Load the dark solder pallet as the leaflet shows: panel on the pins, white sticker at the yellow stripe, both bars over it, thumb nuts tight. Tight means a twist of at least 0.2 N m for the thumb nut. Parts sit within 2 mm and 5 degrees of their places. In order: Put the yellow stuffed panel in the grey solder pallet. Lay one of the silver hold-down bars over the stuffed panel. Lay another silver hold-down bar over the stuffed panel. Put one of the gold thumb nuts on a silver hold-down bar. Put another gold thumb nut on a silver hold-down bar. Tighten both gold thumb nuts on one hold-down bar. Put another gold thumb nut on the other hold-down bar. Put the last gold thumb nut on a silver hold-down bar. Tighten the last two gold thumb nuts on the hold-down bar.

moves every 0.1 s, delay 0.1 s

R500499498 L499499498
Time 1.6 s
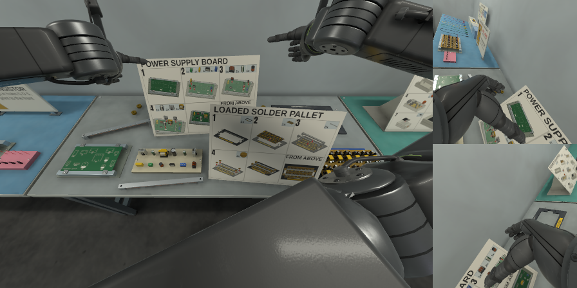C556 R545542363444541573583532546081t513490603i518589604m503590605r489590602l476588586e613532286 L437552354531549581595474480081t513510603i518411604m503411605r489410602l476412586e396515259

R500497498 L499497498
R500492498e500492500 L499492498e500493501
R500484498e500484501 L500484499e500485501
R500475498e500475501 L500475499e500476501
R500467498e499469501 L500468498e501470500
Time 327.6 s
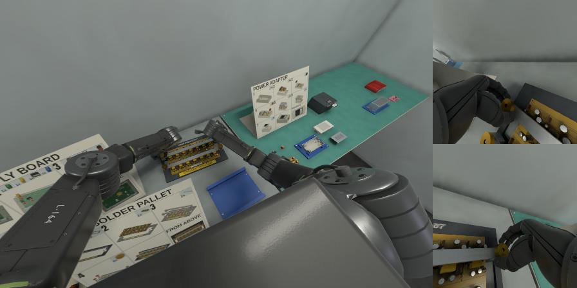C556 R498663373500600500519500598025t511519605i520557605m505556605r492536547l482535543e549613299 L428663343500600500600500501023t513479604i520443605m505443605r492466555l482468549e428580281

R502499497500429500500m500506500r500499503 L500499499500504500500l501500498
R502499497500425500500t500498500l501498504 L500499499500522500500t501489497m499505499r500500498l501500498
R502499498500425501500r500499505l500499503 L500499498500544500500i500504499r500500498l500500498e463483494
R503498500500426502500 L500500497500560500500m500506499r500500498l500500498e449480485
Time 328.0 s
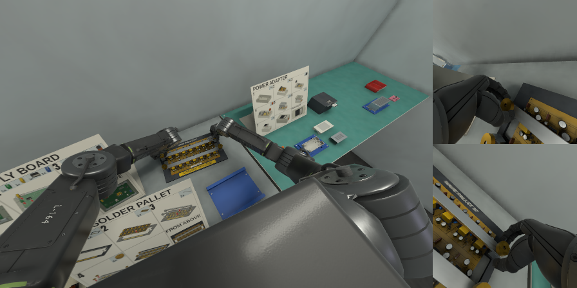C556 R497663372502600499447502585034t512516605i520562605m505562605r492535550l482533546e563608302 L427663343500600500600500490020t513477604i519445605m505444604r492466552l483467547e426580281

R503496502500429502500r500499504l500500501 L499499496500568500500t500489497r499500498l500500498
R501495504501440503500r500500502l501500501 L499499496500571499500r499500498
R499495502501454503500r500500502 L500499496500574499500
R497496500501471503500i500498500l500500501 L499499496500575499500t498489497r500499498l500499499e459487476
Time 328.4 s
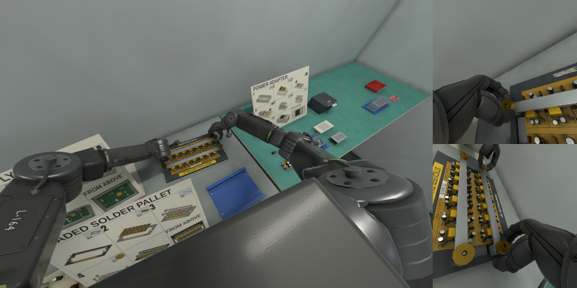C556 R498664373503600499407503535035t512516605i520564605m505562605r492534554l482533548e565598312 L427663343499600500576501435019t514477604i520446604m505445605r492466550l482467545e411574276

R498497498500485502500l500500501 L499499495500574499500e466490477
Ri500497500l500500501 L500499496501562499500e479491486
Rl500500501 L501499497501547499500e490492494
L502498498501529500500
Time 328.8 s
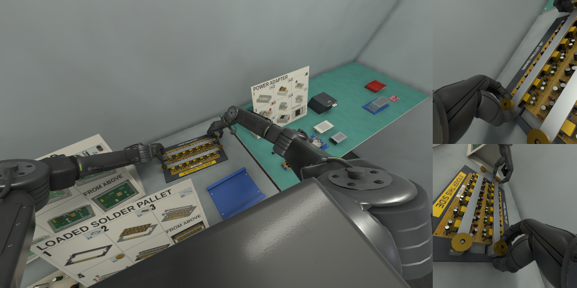C556 R498663373500600500401500511034t512516605i520562606m505562605r492534556l482533549e561597314 L428663342500600499504499400019t514476604i520445605m505444605r492465548l482466544e400570270

Ri501500500 L502499499501516500500
Ri500501500
R500499499i500501500
hold
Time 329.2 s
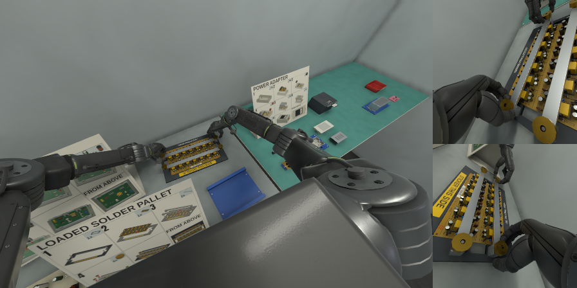C556 R498663373500600500401500511034t512516605i520562606m505562605r492534556l482533549e561597314 L428663342500600500485500401019t513476604i520445605m505444605r492465548l482466544e399568269

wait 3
R499499497t500506500i500494500m500496501 Lt499495499i500502500m500504499
R499499496500501500500t500511500i500489500m500490501 L501499499500501500500t500499500i500501500m500501500
R499499496t501504500i500498500m500499500 Lt500501500i500499500m500499500
Rt501509498i500496499m500496498r500500498l501500499 L501500498500497500500t500501500i500498500m500498500
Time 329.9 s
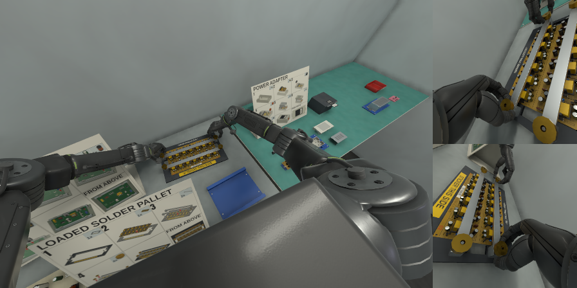C556 R498663373500600500401500511024t512521605i520557606m505558606r492534556l482533549e561597314 L428663342500600500484500401020t513477604i520445605m505444605r492465548l482466544e399568270

Rt502513496i499494498m500496498l501500498 L501500498500478500500t500501500i500497500m500497500
R499499498500504500500t502513496m500494498r500500497 L500500497500456500500t500502500i500496500m500497500e502525491
R500499498500521499500t502512497i499493498l500500498 L500499497500439500500t500504500m500496500
R500499498500542499500m500497499r500500498l500500498 L499498498501431500500t500504500i500497500r500500502l500500501e523528507
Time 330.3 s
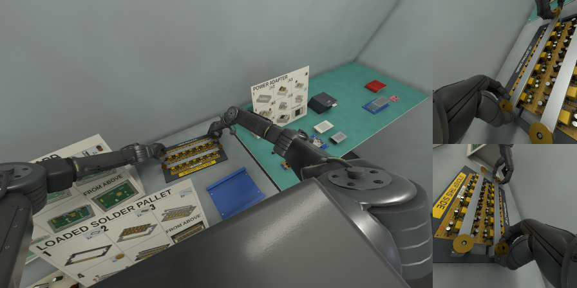C556 R498663373500600500401500512019t512524604i520556605m505555604r492534554l482533548e561597314 L428663342500600499500499400025t513479604i520442605m505441605r492465548l482466544e398572268

R500499496500558500500t502510498i499494499m500498500r500500498 L500498498501428500500
R500499496501566501500t503512497m500497500r500500498l500500498 L501499499501427501500i500498500m500499500
R499499496502570502500m500496499r500500498 L501500499500426501500t500501500r500500502l501502503e554520525
R498499498502573501500i499493498r500500498l500501498 L502501498499427501500t500501500l500501504e563509531
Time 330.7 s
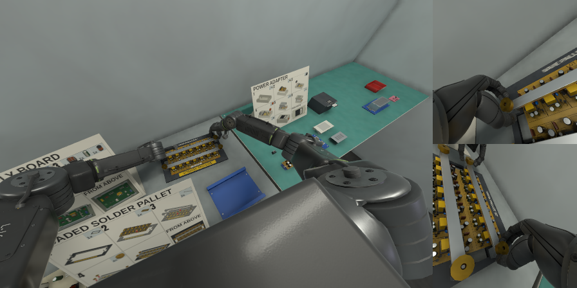C556 R498663373502600499414502551019t510524604i520556605m505555605r492534551l482533546e568599310 L428662342501600500560499420031t513482604i520439605m505438605r492465550l482466544e406580271

R498498499502575501500t505511497r500500498 L501500497499437501500i500499500e561498531
R498498499502575500500 L499498498499451501500r500500502l500500502e553493526
R499498500502565499500 L498497499500469501500
R500498502502551499500t506512496r500501499l500501499 L498497499500483501500l501500502
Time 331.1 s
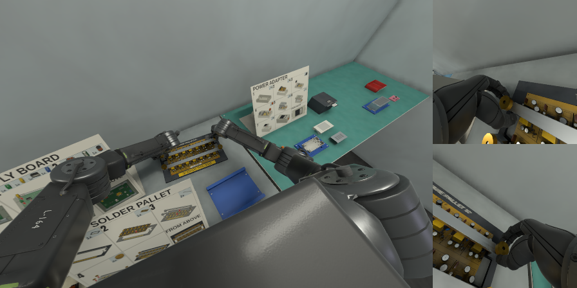C556 R497663372500600498472502596018t510524604i520555605m505555605r492534549l482534544e560609302 L428663342501600500598499481033t513483604i520438605m505437605r492465552l482467548e422581279

R500498502502532499500 Lr500500502l500500501
R500498502
hold
Rt504513497r499501499 Lr500501501
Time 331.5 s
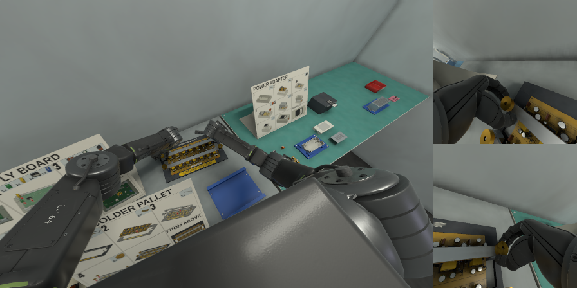C556 R498663373499600500526500597019t512523604i520555605m505554604r492535548l482535543e550612300 L428663342500600500600500501033t513483604i520438605m505437605r492466554l482468550e428581281

R500498499500501499500
hold
hold
R501499499500501500500t502511497i499495499m500498499r500501500 L498499499
